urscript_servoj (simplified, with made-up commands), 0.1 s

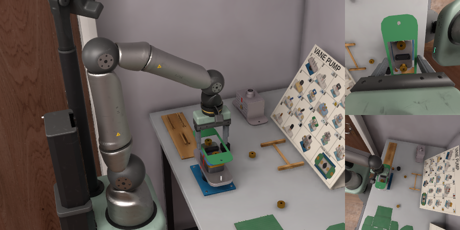R joints 20 -10 29 131 6 58 -85, 335 63 1009, 0 0 -100, -100 0 0, 79. Torso joints 462. Base. Camera -107 -1229 1993, 20 82 -54, 96 -27 -5
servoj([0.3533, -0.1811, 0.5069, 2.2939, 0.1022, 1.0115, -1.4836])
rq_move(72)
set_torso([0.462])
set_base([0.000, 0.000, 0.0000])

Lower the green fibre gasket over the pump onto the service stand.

servoj([0.3521, -0.1768, 0.5090, 2.2981, 0.1006, 1.0032, -1.4798])
rq_move(95)
set_base([0.000, 0.000, 0.0001])
